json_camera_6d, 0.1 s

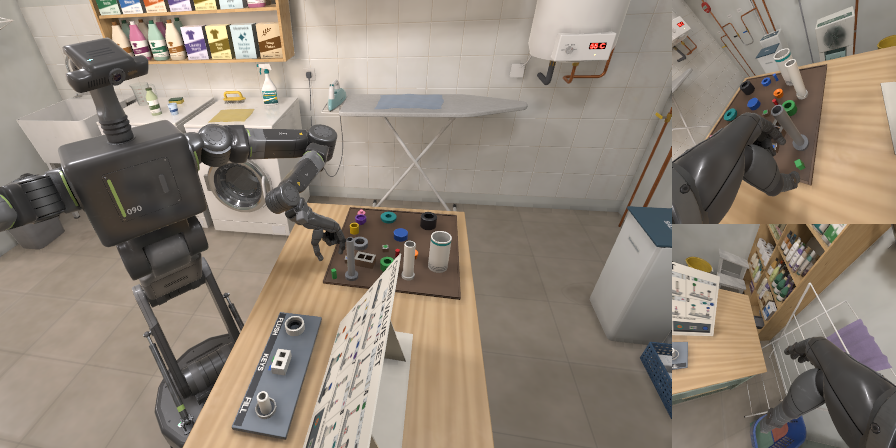R -442 115 466, 6 82 57, 59 43 -68, 96, tips 15 -12 123, 21 106 124, 4 106 125, -13 107 122, -28 104 102. L -15 86 1105, 13 91 40, -92 27 -30, 30, tips 15 -15 124, 15 -77 125, 6 -43 74, -10 -41 66, -22 -39 60. Base. Camera 1654, -6 -82 -57
{"right": {"position": [-0.442, 0.115, 0.466], "rotation": [0.805, -0.379, 0.457, 0.590, 0.433, -0.681], "gripper": 0.096, "thumb": [0.015, -0.012, 0.123], "index": [0.021, 0.106, 0.124], "middle": [0.004, 0.106, 0.125], "ring": [-0.013, 0.107, 0.122], "little": [-0.028, 0.104, 0.102]}, "left": {"position": [-0.015, 0.086, 1.105], "rotation": [0.374, 0.330, -0.867, -0.918, 0.266, -0.295], "gripper": 0.030, "thumb": [0.015, -0.015, 0.124], "index": [0.015, -0.077, 0.125], "middle": [0.006, -0.043, 0.074], "ring": [-0.010, -0.041, 0.066], "little": [-0.022, -0.039, 0.060]}, "base": [0.000, 0.000, 0.000]}

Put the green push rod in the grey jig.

{"right": {"position": [-0.442, 0.116, 0.466], "rotation": [0.805, -0.379, 0.457, 0.590, 0.434, -0.681], "gripper": 0.096, "thumb": [0.015, -0.012, 0.123], "index": [0.021, 0.106, 0.124], "middle": [0.004, 0.106, 0.125], "ring": [-0.013, 0.107, 0.122], "little": [-0.028, 0.104, 0.102]}, "left": {"position": [-0.009, 0.097, 1.116], "rotation": [0.380, 0.328, -0.865, -0.915, 0.271, -0.299], "gripper": 0.030, "thumb": [0.015, -0.015, 0.124], "index": [0.015, -0.077, 0.125], "middle": [0.006, -0.043, 0.074], "ring": [-0.010, -0.041, 0.066], "little": [-0.021, -0.039, 0.060]}, "base": [0.000, 0.000, 0.000]}
